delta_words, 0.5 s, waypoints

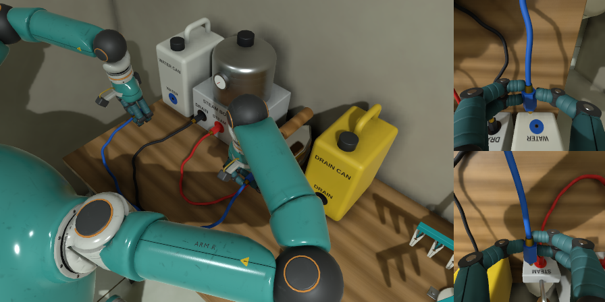R 69 664 503, 9 99 9, -76 1 65, 9, tips 0 -14 127, 12 9 131, -12 15 131. L -225 683 735, 9 99 8, -70 1 71, 12, tips 0 16 129, 12 -12 130, -12 -15 130. Base. Camera 762, 2 74 67, 100 -3 0

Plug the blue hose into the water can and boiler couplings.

R left 49 down 13 away 104 ccw 1 close 9t500518488i500481488m500481489 L right 27 down 15 away 56 ccw 1 close 12t500485491i500512494m500515492 B500500500
